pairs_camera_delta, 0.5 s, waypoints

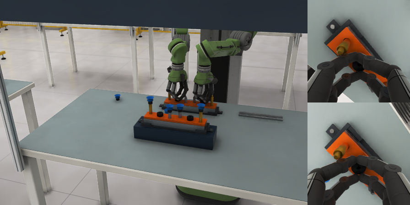R 121 -28 1624, 3 91 42, 87 -22 44, 0, tips 19 -10 143, 18 3 144, -18 7 144, -18 -6 143. L 244 -14 1585, 3 91 42, -87 23 -44, 0, tips 19 1 142, 18 -7 147, -18 -2 143, -18 5 146. Base. Camera 726, -3 -91 -42

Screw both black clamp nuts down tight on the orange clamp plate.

R: position x=+0 y=-6 z=-3 rotation rx=-0.9 ry=-32.3 rz=-15.2 thumb thumb_x=+0 thumb_y=+28 thumb_z=-17 index index_x=+0 index_y=-36 index_z=-30 middle middle_x=+0 middle_y=-39 middle_z=-31 ring ring_x=+0 ring_y=+37 ring_z=-30 | L: position x=+0 y=-7 z=-3 rotation rx=-1.0 ry=-32.5 rz=-15.1 thumb thumb_x=-1 thumb_y=-21 thumb_z=-13 index index_x=+0 index_y=+41 index_z=-30 middle middle_x=+0 middle_y=+33 middle_z=-23 ring ring_x=+0 ring_y=-38 ring_z=-28 | base forward=+0 left=+0 turn_left=+0.0
